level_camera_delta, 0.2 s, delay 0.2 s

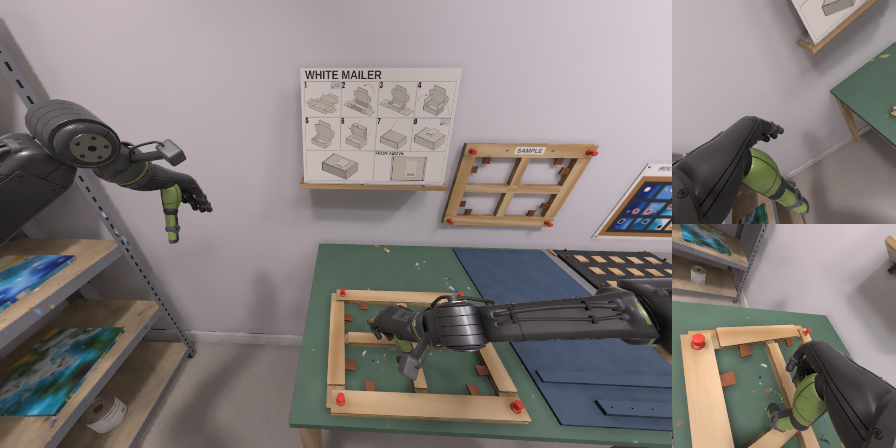R 119 523 284, 0 100 0, -63 0 77, 33, tips 16 10 119, 17 72 108, 6 43 74, -10 40 66, -22 39 60. L -308 253 405, 0 100 1, -5 1 -100, 96, tips 15 12 123, 21 -106 124, 4 -106 125, -13 -107 122, -28 -104 102. Base. Camera 590, 0 54 84, 100 0 0

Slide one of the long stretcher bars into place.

R526500450499462500484t501515488i500496500m500500500r500500500l500500500 L500500500500500500500 B500500500
